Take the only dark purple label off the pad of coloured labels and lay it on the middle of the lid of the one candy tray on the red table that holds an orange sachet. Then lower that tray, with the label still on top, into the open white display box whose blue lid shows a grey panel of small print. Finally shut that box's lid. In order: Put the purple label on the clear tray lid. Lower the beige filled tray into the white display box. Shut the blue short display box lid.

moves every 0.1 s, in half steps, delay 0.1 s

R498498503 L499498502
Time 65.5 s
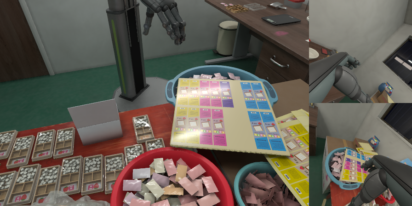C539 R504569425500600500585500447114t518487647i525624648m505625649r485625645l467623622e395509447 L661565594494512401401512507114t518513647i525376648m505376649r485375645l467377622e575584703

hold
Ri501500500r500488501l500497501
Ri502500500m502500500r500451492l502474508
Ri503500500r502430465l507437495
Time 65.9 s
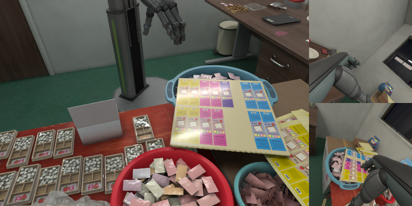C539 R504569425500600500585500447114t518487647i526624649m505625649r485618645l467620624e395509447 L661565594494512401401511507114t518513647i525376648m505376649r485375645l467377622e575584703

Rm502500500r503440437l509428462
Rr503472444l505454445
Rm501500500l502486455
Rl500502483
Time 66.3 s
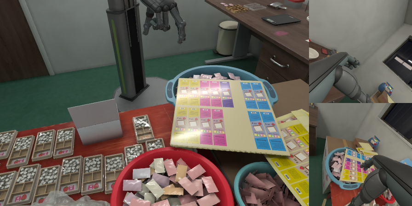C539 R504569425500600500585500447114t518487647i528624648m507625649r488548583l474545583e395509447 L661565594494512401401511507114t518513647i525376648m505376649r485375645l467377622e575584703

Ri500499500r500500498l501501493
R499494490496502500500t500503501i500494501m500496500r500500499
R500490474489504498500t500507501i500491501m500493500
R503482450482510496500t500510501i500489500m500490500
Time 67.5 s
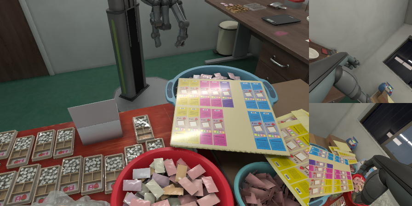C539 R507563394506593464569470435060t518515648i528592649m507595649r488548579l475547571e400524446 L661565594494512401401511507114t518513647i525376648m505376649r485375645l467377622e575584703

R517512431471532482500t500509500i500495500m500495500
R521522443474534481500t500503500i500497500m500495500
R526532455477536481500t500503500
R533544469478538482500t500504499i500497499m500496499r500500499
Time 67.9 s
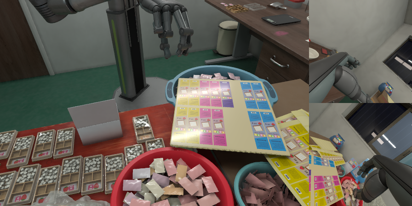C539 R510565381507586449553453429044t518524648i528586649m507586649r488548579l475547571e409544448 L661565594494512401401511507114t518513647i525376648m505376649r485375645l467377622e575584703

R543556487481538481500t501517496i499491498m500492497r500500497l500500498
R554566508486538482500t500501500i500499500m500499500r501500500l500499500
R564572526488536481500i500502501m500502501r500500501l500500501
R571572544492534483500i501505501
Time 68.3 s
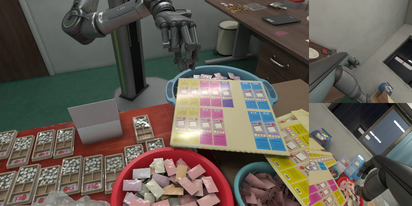C539 R518574378504580440531442425031t518532647i528581649m507582648r489548578l474546570e426569455 L661565594494512401401511507114t518513647i525376648m505376649r485375645l467377622e575584703

R580570561495532485500
R586566577497530486500
R587562587500526488500
R587554594502522489500
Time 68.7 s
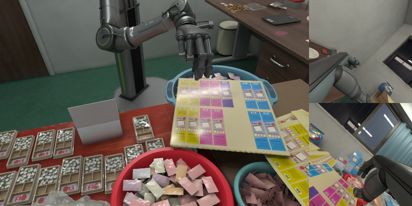C539 R531586388500578438511438422040t518527648i528585649m507584649r488548579l474547571e450589471 L661565594494512401401511507114t518513647i525376648m505376649r485375645l467377622e575584703

R584546599502518489500
R582538603503516492500
R580528606503514492500
R579520608504512493500
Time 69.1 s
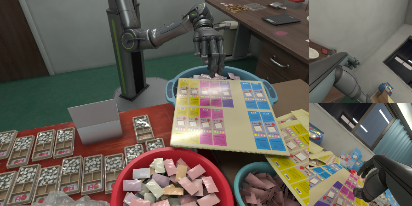C539 R545594405497579439499439421040t518527648i528585649m507584649r488548579l474547571e471600490 L661565595494512401401511507114t518513647i525376648m505376649r485375645l467377622e575584703

R578516610506510494500
R575512607505510496500
R569512602505510496500
R560510589503508495500
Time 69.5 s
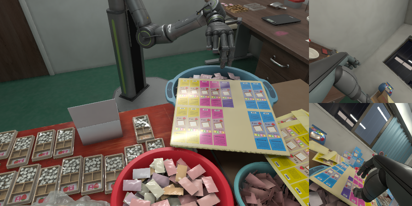C539 R558597423496581441492441420040t518527648i528585649m507584649r488548579l474547571e488602508 L661565595494512401401511507114t518513647i525376648m505376649r485375645l467377622e575584703

R546508571
R532504548502504497500
R515502526
hold
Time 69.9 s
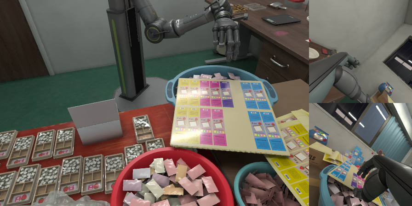C539 R566598435495581442488442420040t518527648i528585649m507584649r488548579l474547571e497601521 L661565595494511401401511507114t518513647i525376648m505376649r485375645l467377622e575584703

R499500502
hold
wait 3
R494498499
hold
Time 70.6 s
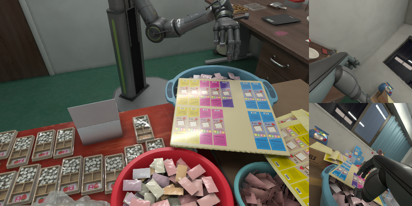C539 R567598436496582442487442419040t518527648i528585649m507584649r488548579l474547571e498601522 L661565595494511401401511507114t518513647i525376648m505376649r485375645l467377622e575584703

hold
hold
hold
R491512488
R485528474
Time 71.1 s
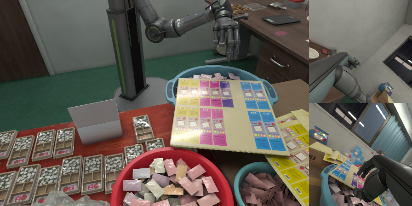C539 R566598436496582442487442419040t518527648i528585649m507584649r488548579l474547571e498601522 L661565595494511401401511507114t518513647i525376648m505376649r485375645l467377622e575584703

R474548458
R469560448
R468562445
R472554450
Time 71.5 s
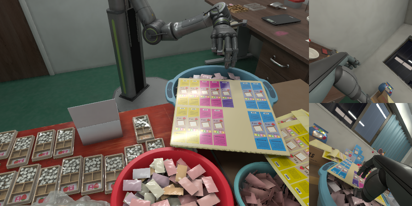C539 R564605430495582442487442419040t518527648i528585649m507584649r488548579l474547571e494602518 L661565595494512401401511507114t518513647i525376648m505376649r485375645l467377622e575584703

R481538455
R485524460
R489512465
R491508469
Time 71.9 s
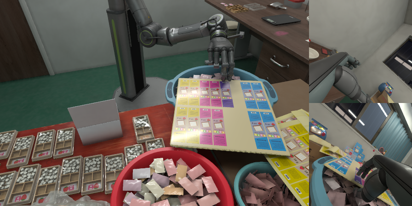C539 R560613422495582442487442419040t518527648i528585649m507584649r488548579l474547571e489603512 L661565595494512401401511507114t518513647i525376648m505376649r485375645l467377622e575584703

R493504477
R494504482t500501500
R496502488
Rt500503500
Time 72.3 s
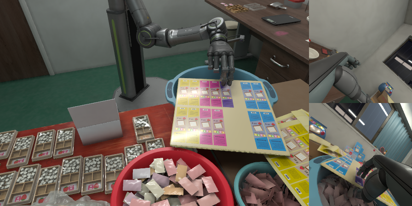C539 R559614418495582443487442419042t518525648i528585649m507584649r488548579l474547571e488602508 L661565595494512401401511507114t518513647i525376648m505376649r485375645l467377622e575584703

hold
Rt500504499
hold
Rt500504499
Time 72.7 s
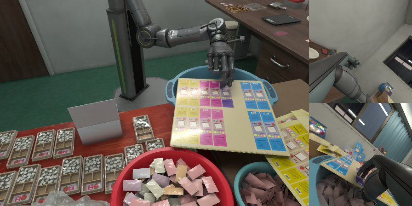C539 R559615417496582442487442419041t518525648i528585649m507584649r488548579l474547571e488602507 L661565595494511401401511507114t518513647i525376648m505376649r485375645l467377622e575584703

hold
Ri499499500m499499500
hold
hold
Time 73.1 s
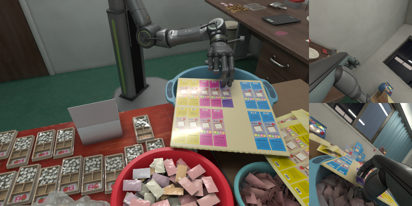C539 R559615417496582442487442419040t518527648i528584649m507584649r488548579l474547571e488602507 L661565595494512401401511507114t518513647i525376648m505376649r485375645l467377622e575584703

Ri499499500m499499500
hold
Rm499499500
Ri500499500m499499500
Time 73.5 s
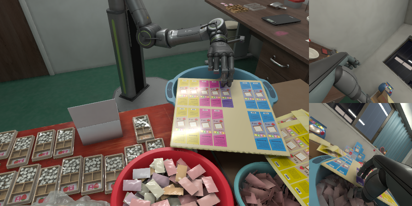C539 R559615417495582442487442419038t518527648i527583649m506583649r488548579l474547571e488602507 L661565595494511401401511507114t518513647i525376648m505376649r485375645l467377622e575584703

hold
Ri500499500m499499500
Ri500499500
Rm499499500
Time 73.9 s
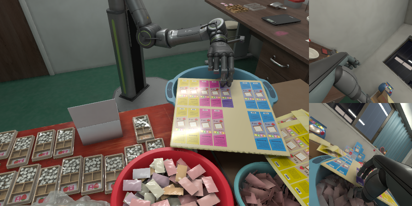C539 R559615417496582442487442419037t518527648i527582649m505582649r488548579l474547571e488602507 L661565595494511401401511507114t518513647i525376648m505376649r485375645l467377622e575584703

Ri500499500
Ri500499500m500499500
Rm500499500
Ri500499500
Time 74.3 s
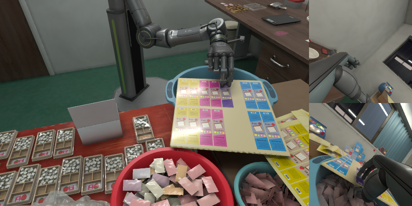C539 R559615417496582442487442419036t518527648i527581649m504581649r488548579l474547571e488602507 L661565595494511401401511507114t518513647i525376648m505376649r485375645l467377622e575584703

Ri500499500m500499500
Rm500499500
Ri500499500
R497498501m500499500
